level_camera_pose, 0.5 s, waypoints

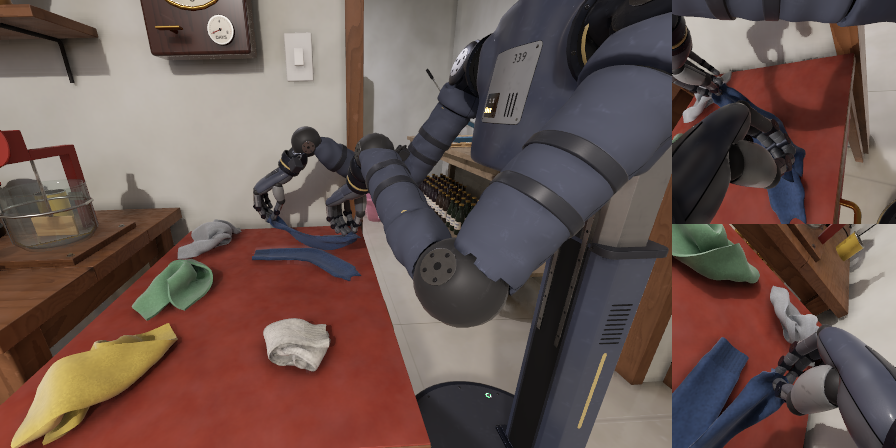R -180 266 786, -1 99 15, -100 0 -2, 0, tips 16 44 122, 21 58 124, 4 56 124, -12 53 121, -27 56 109. L 36 267 686, 11 99 9, 64 0 -77, 0, tips 15 -46 122, 21 -55 124, 4 -56 124, -12 -52 121, -27 -54 109. Base. Camera 1161, -1 35 94, 100 3 0
R455566446499599515400500498000t500500500i500500500m500500500r500500500l500500500 L509567422511599509564500423000t500500500i500500500m500500500r500500500l500500500 B500500500

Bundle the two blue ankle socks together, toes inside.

R452572439500600507400500498000t501506498i500494498m500499499 L506572414505600504564500423000t501494498i499504498m500502499
